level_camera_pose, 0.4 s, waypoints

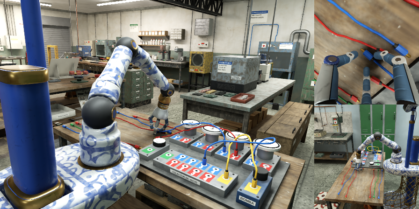R 7 475 1193, -21 96 18, 73 28 -63, 45, tips 0 -32 147, 24 14 146, -28 16 147. Base. Camera 1363, 1 26 96, 100 -3 0
R502619548479596518573528437045t500500500i500500500m500500500 B500500500

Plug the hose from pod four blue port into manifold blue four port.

R504617551479596518573528437050i507503502
